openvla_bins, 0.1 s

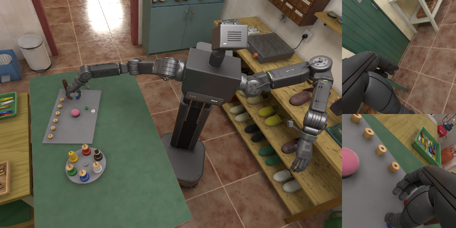R -606 -106 1378, -13 61 79, -93 21 -31, 30, tips 12 18 104, 20 61 105, 5 60 105, -8 34 55, -18 33 50. L 533 201 969, -12 59 79, 18 -77 61, 81, tips 13 10 103, 18 -89 104, 3 -90 105, -11 -90 102, -24 -88 86. Base. Camera 1156, 12 -60 -79

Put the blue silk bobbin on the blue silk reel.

128 126 131 128 129 129 94 128 128 128 128 128 128 128 128 128 128 128 128 128 128 128 128 128 128 128 128 128 255 128 128 128 128 128 128 128 128 128 128 128 128 128 128 128 128 128 128
